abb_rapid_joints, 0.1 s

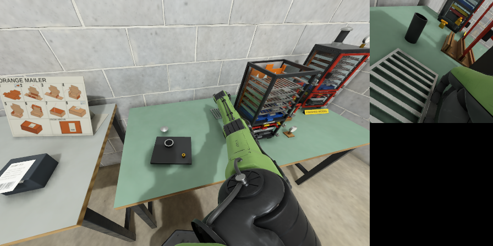R joints 41 53 38 -86 82, 405 -733 718, 2 -2 -100, -50 -87 1, 14, tips 17 26 107, 20 66 108, 7 44 66, -10 41 58. Torso joints 513. Base. Head -42 42. Camera 112 -56 1275, 56 -50 -67, -67 -74 0
MoveAbsJ [41.4,52.7,38.1,-85.6,82.0], vmax, fine, tool0;
g_MoveTo 14.1;
Set_thumb [17.4,25.5,107.1];
Set_index [19.5,65.7,107.8];
Set_middle [6.6,43.7,66.1];
Set_ring [-10.1,41.2,57.7];
Set_torso [512.9];
Set_base [0.0,0.0,0.0];
Set_head [-42.0,41.7];

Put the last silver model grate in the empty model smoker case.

MoveAbsJ [41.4,52.6,38.0,-85.5,82.0], vmax, fine, tool0;
g_MoveTo 0.3;
Set_thumb [18.5,41.9,99.4];
Set_index [20.9,49.0,98.9];
Set_middle [6.6,43.7,64.1];
Set_ring [-10.1,37.9,58.4];
